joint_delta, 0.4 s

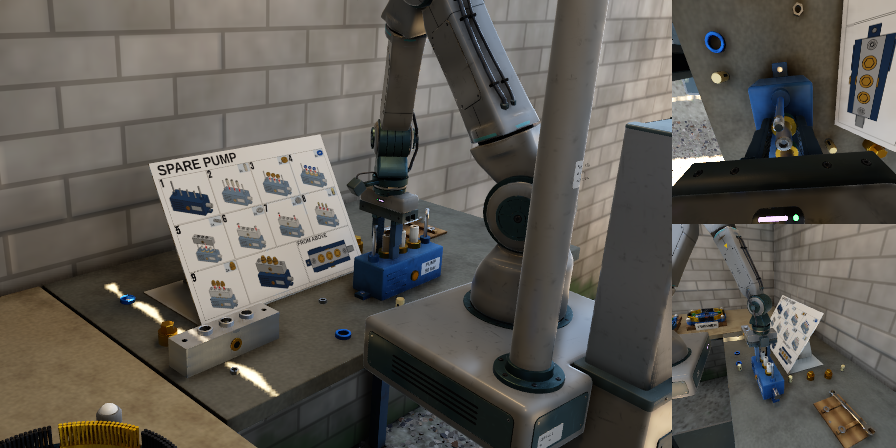R joints -21 26 -32 134 30 27 48, 414 -46 84, 0 -1 -100, 99 12 0, 31. Torso joints 577. Base. Camera -537 844 587, 74 -59 -33, -61 -79 4

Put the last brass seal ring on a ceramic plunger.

R500500501501500499500510 B500500500
